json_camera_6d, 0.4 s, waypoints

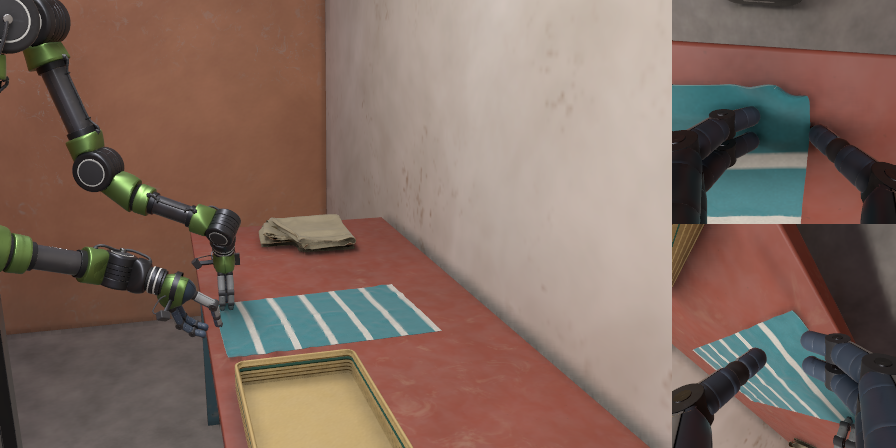R -286 227 1555, 56 70 44, -82 40 41, 28, tips 0 -23 146, 12 22 147, -12 22 147. L -299 209 1879, 1 97 25, -21 -24 95, 40, tips 0 29 145, 12 -27 147, -12 -28 147. Base. Camera 1539, 0 -96 -28
{"right": {"position": [-0.286, 0.227, 1.555], "rotation": [-0.109, 0.589, -0.801, -0.822, 0.400, 0.406], "gripper": 0.028, "thumb": [0.000, -0.023, 0.146], "index": [0.012, 0.022, 0.147], "middle": [-0.012, 0.022, 0.147]}, "left": {"position": [-0.299, 0.209, 1.879], "rotation": [-0.978, 0.059, -0.200, -0.209, -0.241, 0.948], "gripper": 0.040, "thumb": [0.000, 0.029, 0.145], "index": [0.012, -0.027, 0.147], "middle": [-0.012, -0.028, 0.147]}, "base": [0.000, 0.000, 0.000]}

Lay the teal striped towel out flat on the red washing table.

{"right": {"position": [-0.285, 0.227, 1.555], "rotation": [-0.109, 0.589, -0.801, -0.822, 0.400, 0.406], "gripper": 0.028, "thumb": [0.000, -0.023, 0.146], "index": [0.012, 0.021, 0.147], "middle": [-0.012, 0.022, 0.147]}, "left": {"position": [-0.298, 0.213, 1.876], "rotation": [-0.978, 0.060, -0.201, -0.210, -0.235, 0.949], "gripper": 0.000, "thumb": [0.000, 0.005, 0.138], "index": [0.012, -0.008, 0.142], "middle": [-0.012, -0.009, 0.142]}, "base": [0.000, 0.000, 0.000]}
